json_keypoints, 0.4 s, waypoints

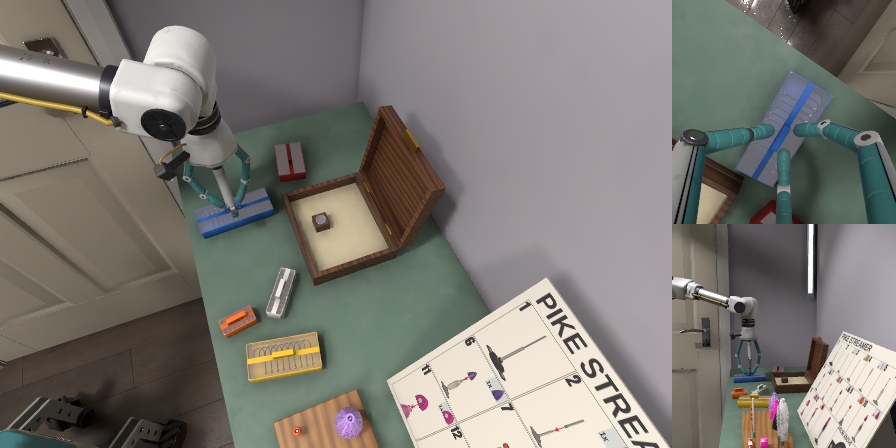R 587 -424 38, 0 0 -100, 82 57 -1, 25, tips 0 -19 199, 17 9 200, -16 9 200. Base. Camera 206 -689 645, 52 9 -85, 19 -98 1
{"arm": {"points": [587.8, -423.7, 157.5, 568.7, -437.1, 37.7, 605.9, -411.4, 37.4], "thumb": [0.0, -19.0, 199.3], "index": [16.5, 9.5, 199.6], "middle": [-16.5, 9.3, 199.8]}, "base": [0.0, 0.0, 0.000]}

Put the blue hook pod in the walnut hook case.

{"arm": {"points": [587.7, -423.7, 157.1, 573.2, -434.1, 37.2, 601.6, -414.5, 37.1], "thumb": [0.0, -15.0, 199.3], "index": [11.5, 6.5, 199.6], "middle": [-11.5, 6.3, 199.8]}, "base": [-0.2, 0.0, 0.001]}
